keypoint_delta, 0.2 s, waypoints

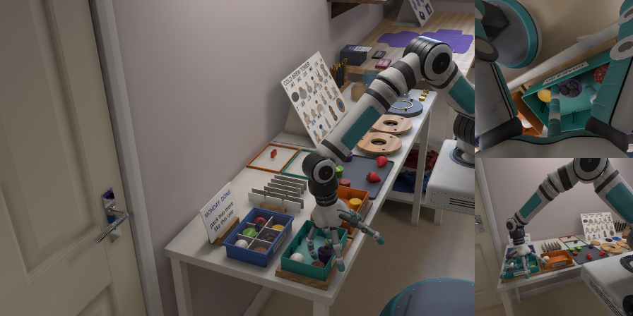R 228 932 1208, 23 97 -5, -90 23 38, 128, tips 0 -119 127, 112 -36 129, 42 58 147, -13 22 156, -112 -36 129. Base. Camera 988, -3 47 88, 100 6 0

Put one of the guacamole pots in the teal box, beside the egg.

R499482498497500503505498499t500500500i500500500m500500500r500500500l500500500 B500500500
